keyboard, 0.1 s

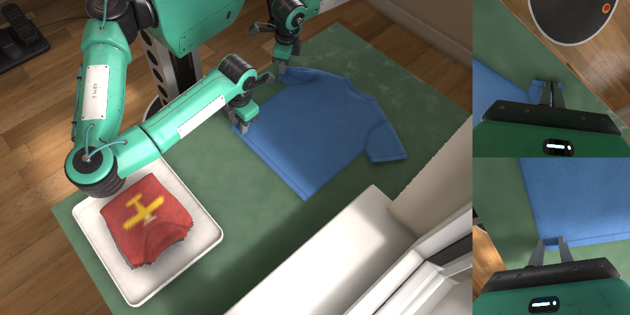R -15 831 577, 1 100 0, 64 0 -77, 28. L 119 832 788, 0 100 -1, 31 0 95, 4. Base. Camera 846, -3 87 50, 100 3 0

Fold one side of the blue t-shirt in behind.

R> f2 L> x4
